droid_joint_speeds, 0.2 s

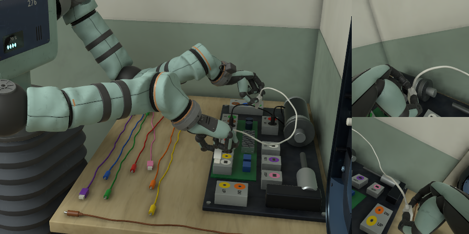R joints 67 36 -65 84 63 -55 81, 583 -18 997, 1 36 -93, 98 16 7, 6, tips 15 26 91, 15 50 92, 5 38 52. L joints 31 12 -10 96 2 -106 129, 587 282 1007, 61 2 -79, -22 -96 -20, 5, tips 15 -26 90, 15 -50 92, 6 -38 53. Torso joints 332. Base. Camera 875 -904 1484, -37 84 -40, 91 41 1

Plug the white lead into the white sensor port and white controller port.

[0.09, -0.20, 0.00, -0.60, 0.53, 0.55, -0.92, 1.00, 0.000, 0.000, 0.000, 0.000, 0.000, 0.000, 0.000, 0.000, 0.000, 0.18, -0.15, 0.03, -0.57, -0.38, 0.10, 0.83, 1.00, 0.000, 0.000, 0.000, 0.000, 0.000, 0.000, 0.000, 0.000, 0.000, 0.002, 0.000, 0.000, 0.00]
